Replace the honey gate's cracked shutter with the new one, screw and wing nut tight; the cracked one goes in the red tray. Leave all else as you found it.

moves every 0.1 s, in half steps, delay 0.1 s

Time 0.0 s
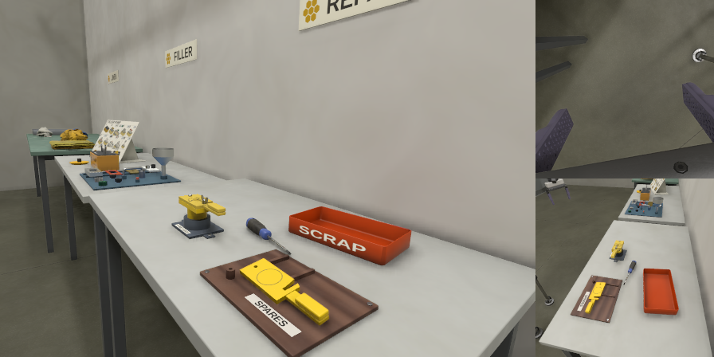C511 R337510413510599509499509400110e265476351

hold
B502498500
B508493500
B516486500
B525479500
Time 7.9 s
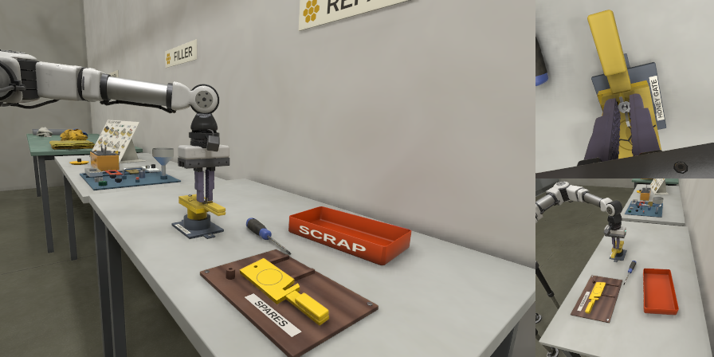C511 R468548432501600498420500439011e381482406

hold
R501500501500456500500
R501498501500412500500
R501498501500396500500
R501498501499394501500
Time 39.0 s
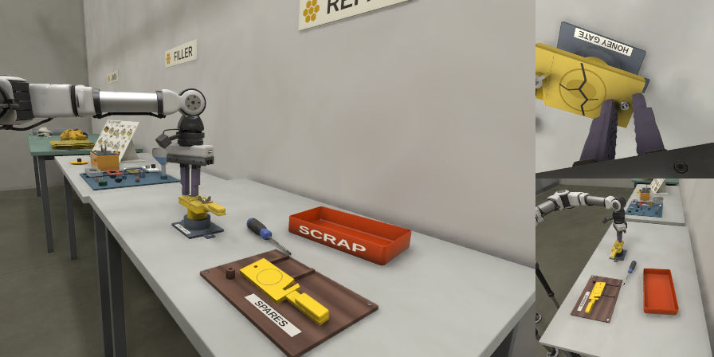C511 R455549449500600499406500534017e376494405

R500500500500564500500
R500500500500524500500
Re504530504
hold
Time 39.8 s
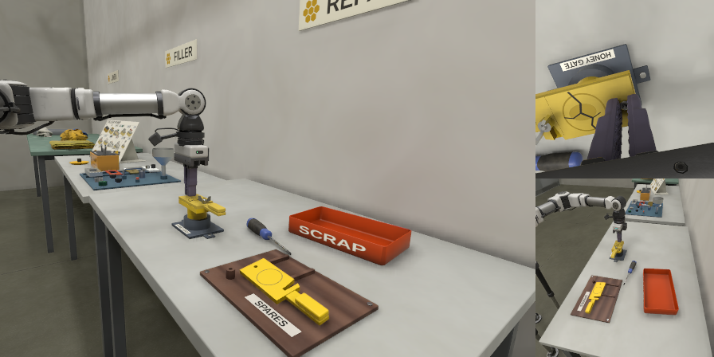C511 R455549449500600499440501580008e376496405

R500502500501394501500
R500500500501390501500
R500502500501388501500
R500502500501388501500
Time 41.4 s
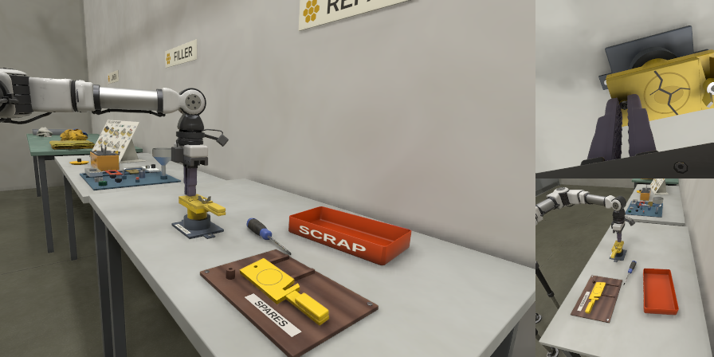C511 R455549449499600499568499427008e376490405

R500500503504390501500
R500500503504390501500
R500500503503388500500
R500500503501388501500
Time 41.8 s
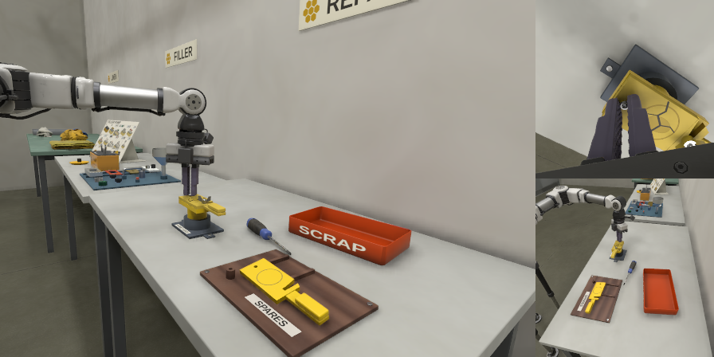C511 R455549448499600499600501500008e377488405

R500500503501390501500
R500498503503390503500
R499498501503390503500
R499498501501390501500
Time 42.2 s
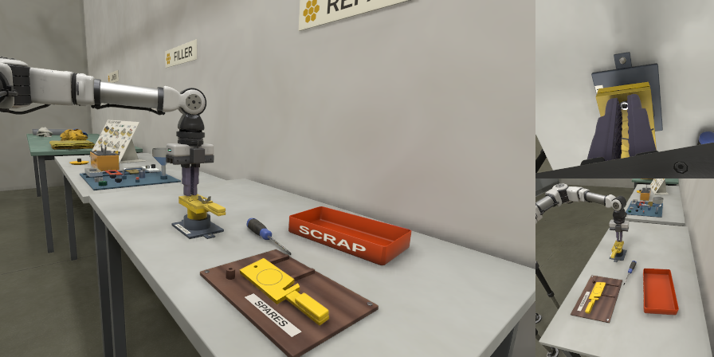C511 R455549449499600498567502575008e377485405

R499498501503390500500e496602507
R499496501501396501500
R500496500501432499500
R500498500503476500500
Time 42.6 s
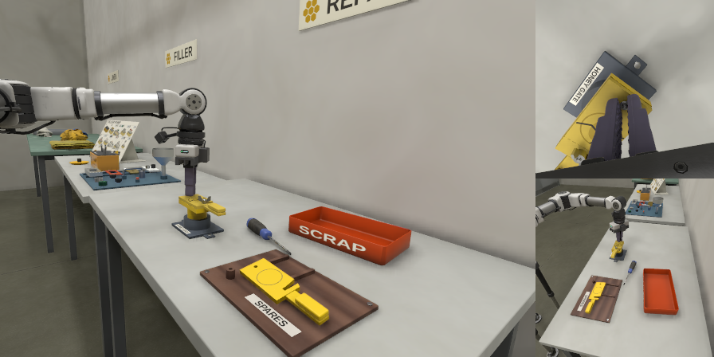C511 R455549449499600498492502600008e377496406

hold
R500498500500500500500
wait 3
R500498500500500500510
R500498500500500500509
hold
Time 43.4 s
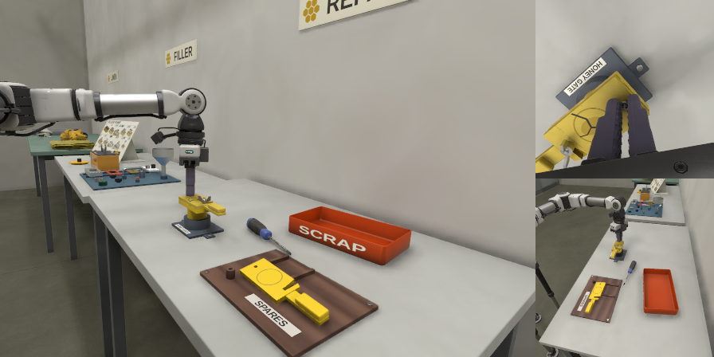C511 R455549449499600499482501598008e377497405

hold
R500498500
hold
R500500500500508500500
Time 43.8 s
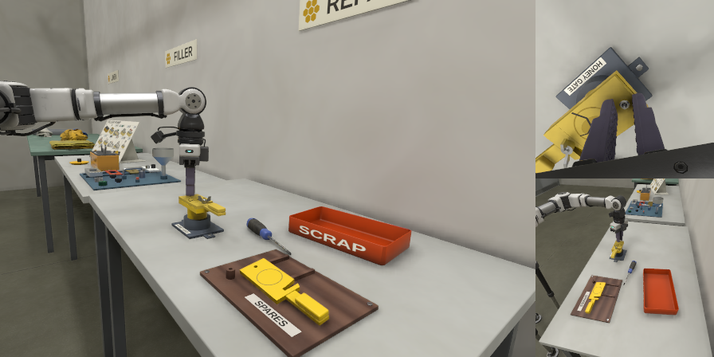C511 R455548449499600499482501598017e377496406

R500500500500546500500
R500500500497588500500
R500502500497606500500
R500502500499610499500
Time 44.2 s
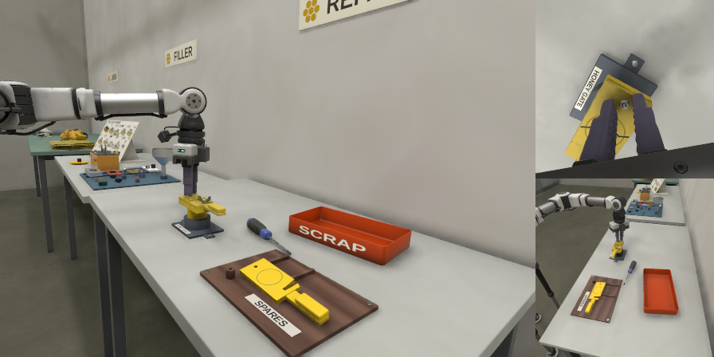C511 R455548449499600498526502597017e377496406

R499500501499610499500
R499500501499610499500
R500500500499610499500
R500500500499610499500
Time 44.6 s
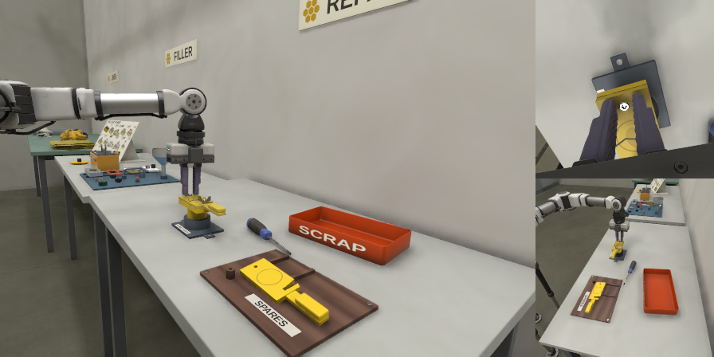C511 R455548449499600499589501546017e377496406

R500500500500612500500
R500500500500612500500
R500500500499610499500
R500500500499610499500
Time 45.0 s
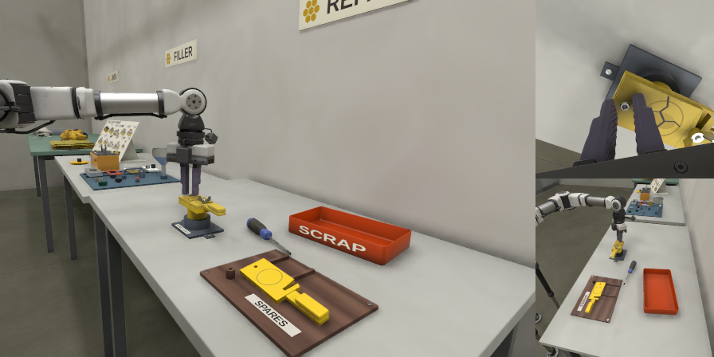C511 R455548449499600500594501465017e377495406

R500500500499610499500
R500500500497610500500
R500500500497610500500
R500500500499610499500
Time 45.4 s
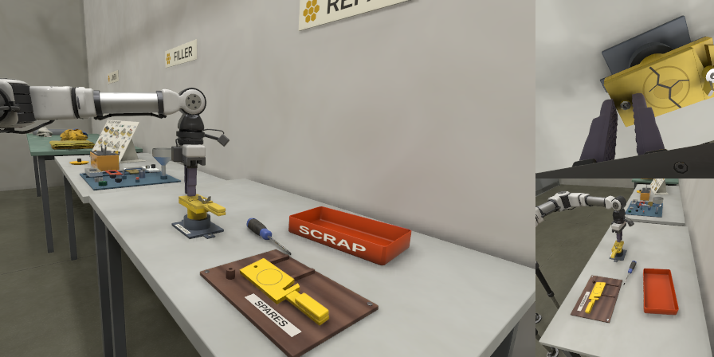C511 R455548449499600499537499407017e376495405

R500500500499610499500
R500500500499612499500
R500500500499612499500
R500500500500610500500
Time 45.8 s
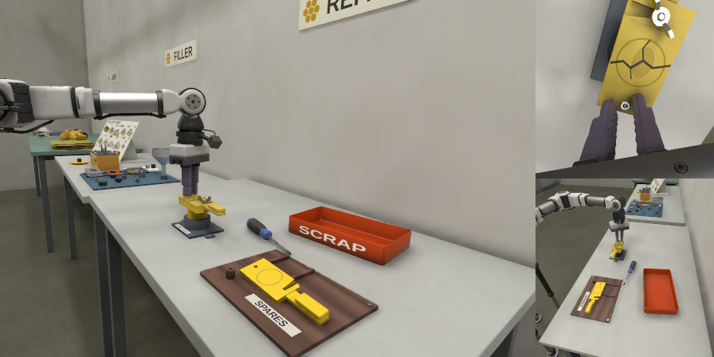C511 R455548449500600499456499410017e376495405

R500500500500610500500
R500500500497610500500
R500500500497610500500
R501502499499610499500
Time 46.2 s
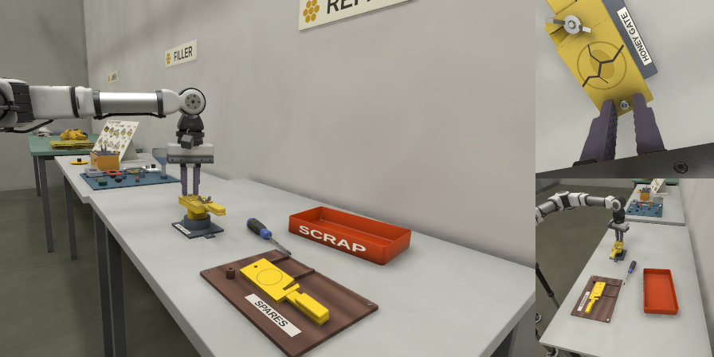C511 R455548449500600499407499462017e376495405

R500502500499610499500
R500500500499610499500
R500500500500610500500
R500500500500604500483
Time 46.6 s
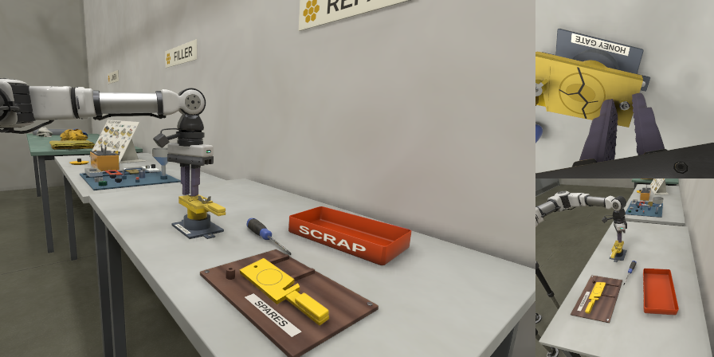C511 R455549449500600499415501552017e376495405

R500500500499566501500
Re501520501
R500500500500502500500
hold
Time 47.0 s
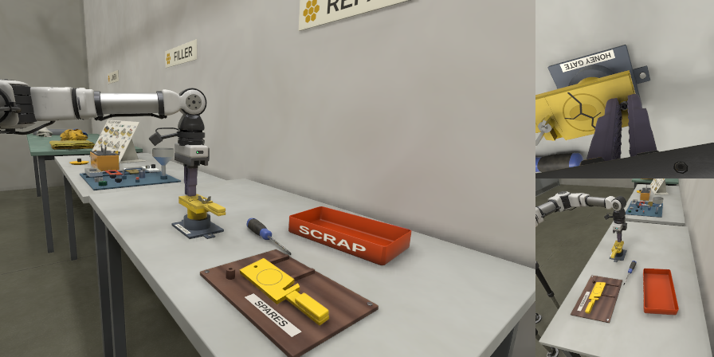C511 R455549449499600499442500581008e377496406

hold
R500500500500492500500
R500500500500454500500
R500500500500412500500
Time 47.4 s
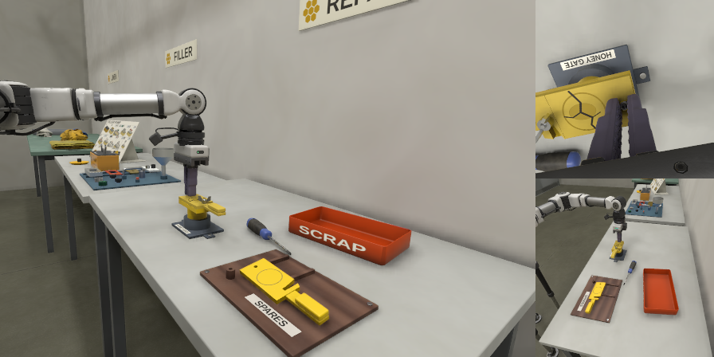C511 R455549449499600499436500577008e377496406

R500500500503394500500
R500500500503390500500
R500500500501390501500
R500500500501390501500
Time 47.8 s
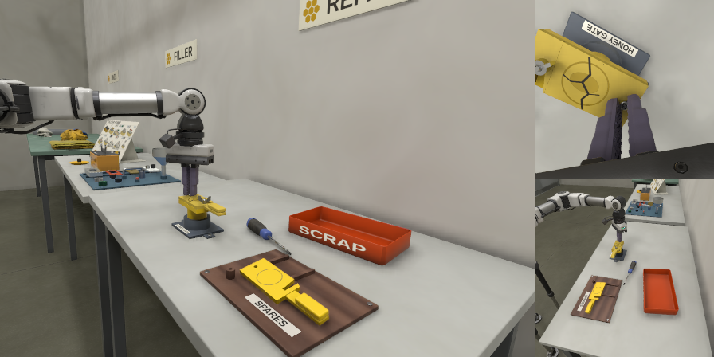C511 R455549449500600499400500508008e376495405

R500500500501390501500
R500500500501390501500
R500500500501390501500
R500500500501390501500
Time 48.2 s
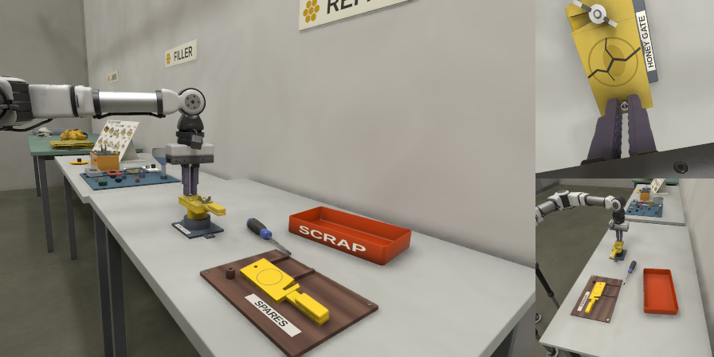C511 R455549449500600499427499432008e376494405

R501500501501388501500
R501500501501388501500
R501500501503390500500
R501500501503390500500
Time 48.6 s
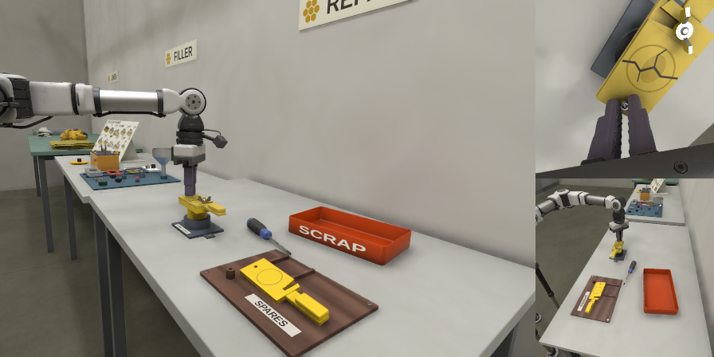C511 R455549449499600499491499400008e376493405

R501500501503390500500
R501500501503390503500
R501500501503390503500
R501500501504390501500
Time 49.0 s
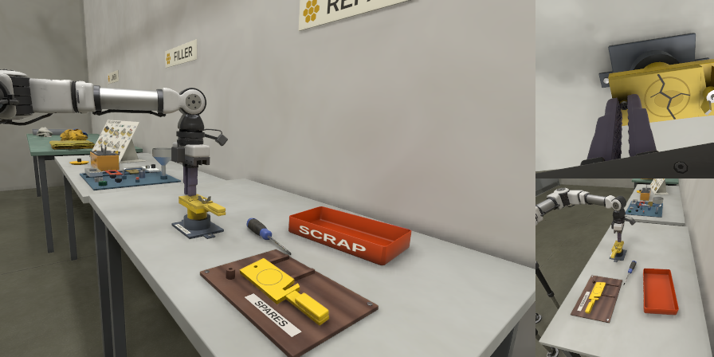C511 R455549449499600499575500434008e377491405

R500500503503390500500
R501500501503390500500
R501500501501388501500
R501500501501388501500
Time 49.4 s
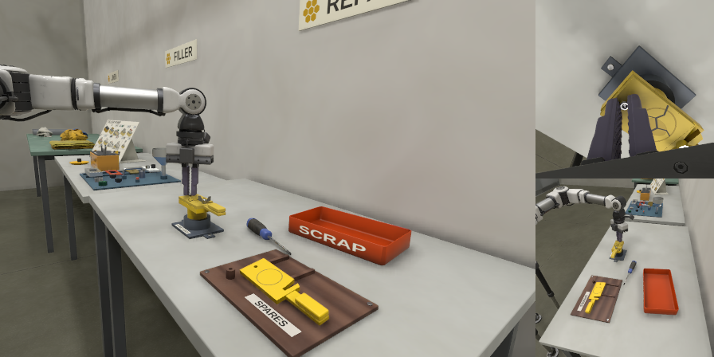C511 R455548449499600499599501511008e377489405

R500498500503390503500
R499498501503390503500
R500498500501390501500
R500498500503390500500
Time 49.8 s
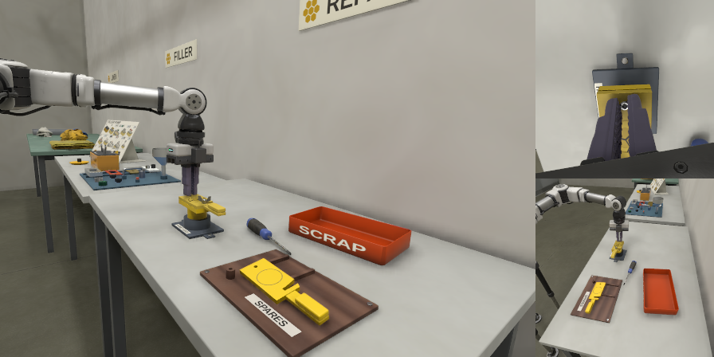C511 R455548449499600498558502581008e377486405

R500496500501390501500
R500496500501396501500
R500496500501436501500
R500496500501478501500
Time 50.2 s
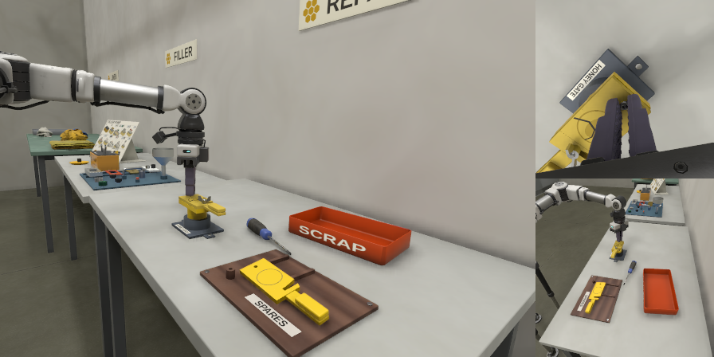C511 R455548449499600498491502600008e377483405

hold
hold
R500496500500500500510
R500496500500500500509
hold
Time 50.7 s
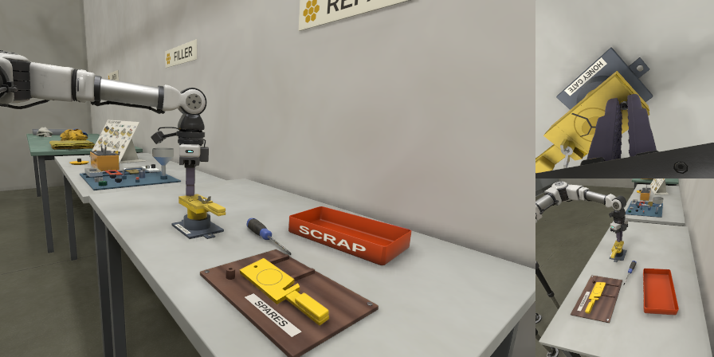C511 R455548449499600498482502598009e377483405

hold
R499502501500508500500
R499502501500546500500
R500500500500586500500
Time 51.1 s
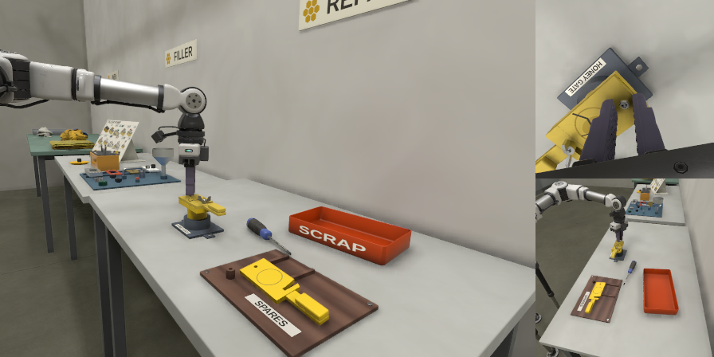C511 R455548449499600499488501599017e377482405

R501500499499606499500
R500502500499610499500
R500502500499610499500
R500500500499612501500
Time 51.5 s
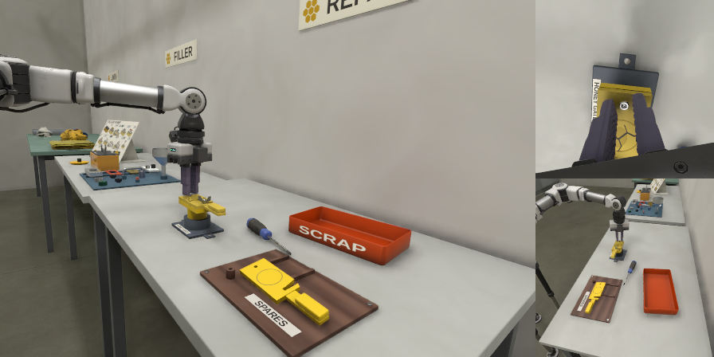C511 R455548449499600499554501584017e377484405

R500500500499612501500
R500500500499610499500e499516501
R500500500499610499500
R500502500499610499500
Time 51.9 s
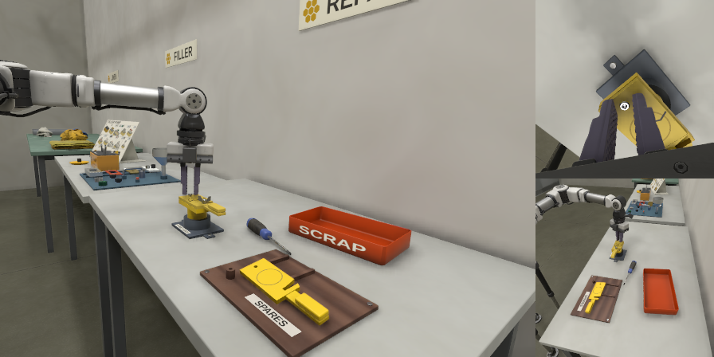C511 R455548449499600499599501516017e377487405

R500500500497610500500
R500500500497610500500
R500500500499610499500
R500502500499610499500
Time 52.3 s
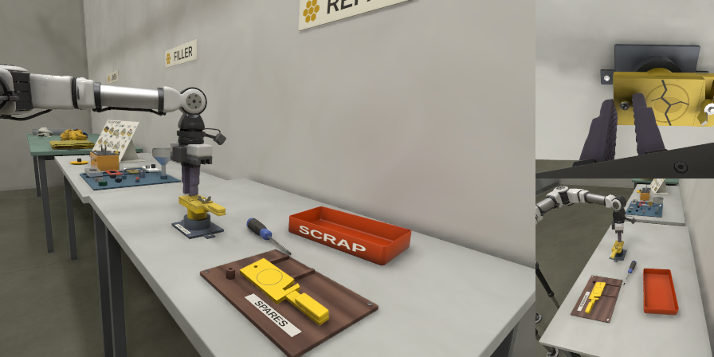C511 R455548449499600499572500430017e377488405

R500500500499610499500
R500500500499612499500
R500500500500612500500e496514499
R500500500500610500500
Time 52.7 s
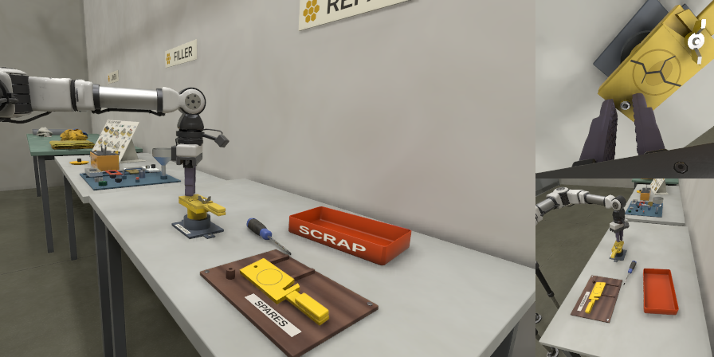C511 R455548449500600500496500400017e376490405

R500502500497610500500
R500500500497610500500
R501500499499610499500
R500500500499610499500
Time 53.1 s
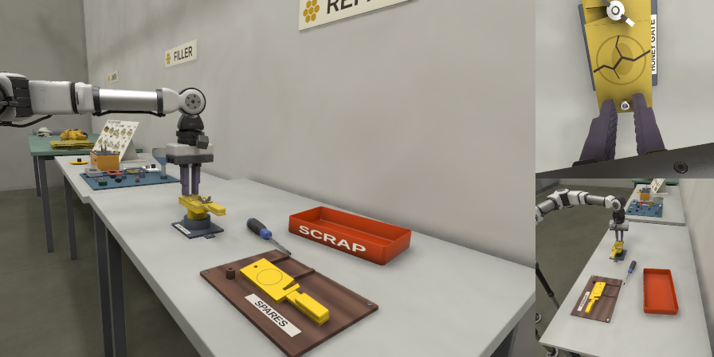C511 R455548449500600499424499436017e376492405

R500500500499610499500
R500500500500610500500
R500500500500612500500
R500500500497612500500
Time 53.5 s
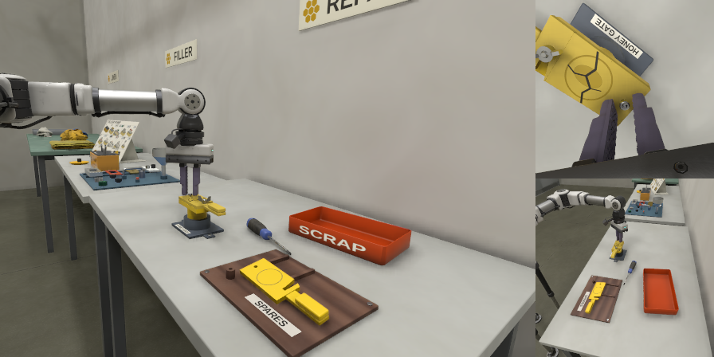C511 R455548449500600499400500503017e376493405

R500500500497610500500
R500502500500602500483e501510501
R500500500500564500500
hold
